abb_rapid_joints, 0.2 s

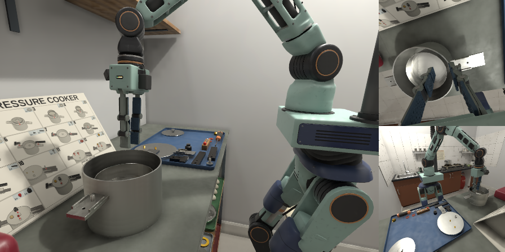R joints -22 38 7 91 1 49 26, 513 272 969, 0 10 -99, 0 -99 -10, 36. Torso joints 402. Base. Camera 235 719 1124, 25 -94 -23, -97 -26 2
MoveAbsJ [-21.9,38.0,6.8,90.9,1.5,48.8,26.4], vmax, fine, tool0;
g_MoveTo 36.0;
Set_torso [401.9];
Set_base [0.0,0.0,0.0];

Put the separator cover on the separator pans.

MoveAbsJ [-16.0,36.3,6.2,94.4,1.2,47.7,20.4], vmax, fine, tool0;
